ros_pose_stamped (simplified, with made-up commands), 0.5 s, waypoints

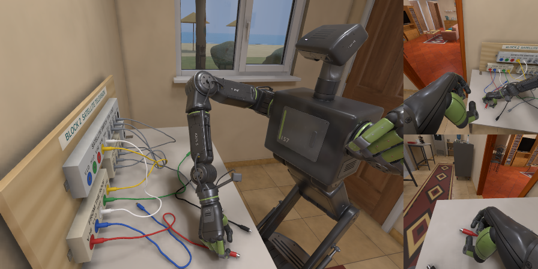R 423 88 21, -36 34 -87, 70 71 -1, 10, tips 17 29 107, 17 65 108, 6 43 74, -10 41 66, -21 39 60. L 322 238 410, 6 -58 -82, -100 -10 0, 10, tips 17 -29 107, 18 -65 108, 6 -44 74, -10 -40 66, -21 -39 60. Base. Camera 693 367 574, -45 -77 -45, -87 49 3
right_pose: {position: {x: 0.4226, y: 0.0878, z: 0.0206}, orientation: {x: -0.368, y: -0.893, z: -0.092, w: 0.240}}
right_gripper: {position: 0.0098}
right_thumb: {thumb_x: 0.0174, thumb_y: 0.0292, thumb_z: 0.1067}
right_index: {index_x: 0.0175, index_y: 0.0648, index_z: 0.1080}
right_middle: {middle_x: 0.0063, middle_y: 0.0433, middle_z: 0.0742}
right_ring: {ring_x: -0.0096, ring_y: 0.0406, ring_z: 0.0662}
right_little: {little_x: -0.0214, little_y: 0.0387, little_z: 0.0599}
left_pose: {position: {x: 0.3217, y: 0.2382, z: 0.4096}, orientation: {x: 0.705, y: -0.641, z: 0.225, w: 0.204}}
left_gripper: {position: 0.0098}
left_thumb: {thumb_x: 0.0175, thumb_y: -0.0293, thumb_z: 0.1068}
left_index: {index_x: 0.0177, index_y: -0.0646, index_z: 0.1079}
left_middle: {middle_x: 0.0060, middle_y: -0.0437, middle_z: 0.0740}
left_ring: {ring_x: -0.0096, ring_y: -0.0397, ring_z: 0.0656}
left_little: {little_x: -0.0213, little_y: -0.0389, little_z: 0.0596}
base: {forward: 0.0000, left: 0.0000, turn_left: 0.000}

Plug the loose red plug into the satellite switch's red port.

right_pose: {position: {x: 0.4288, y: 0.0923, z: -0.0059}, orientation: {x: -0.369, y: -0.893, z: -0.093, w: 0.239}}
right_gripper: {position: 0.0100}
right_thumb: {thumb_x: 0.0166, thumb_y: 0.0285, thumb_z: 0.1065}
right_index: {index_x: 0.0173, index_y: 0.0650, index_z: 0.1080}
right_middle: {middle_x: 0.0063, middle_y: 0.0432, middle_z: 0.0738}
right_ring: {ring_x: -0.0096, ring_y: 0.0408, ring_z: 0.0657}
right_little: {little_x: -0.0212, little_y: 0.0386, little_z: 0.0599}
left_pose: {position: {x: 0.3219, y: 0.2379, z: 0.4094}, orientation: {x: 0.705, y: -0.641, z: 0.224, w: 0.204}}
left_gripper: {position: 0.0096}
left_thumb: {thumb_x: 0.0173, thumb_y: -0.0296, thumb_z: 0.1070}
left_index: {index_x: 0.0177, index_y: -0.0643, index_z: 0.1080}
left_middle: {middle_x: 0.0058, middle_y: -0.0438, middle_z: 0.0740}
left_ring: {ring_x: -0.0096, ring_y: -0.0397, ring_z: 0.0649}
left_little: {little_x: -0.0208, little_y: -0.0390, little_z: 0.0592}
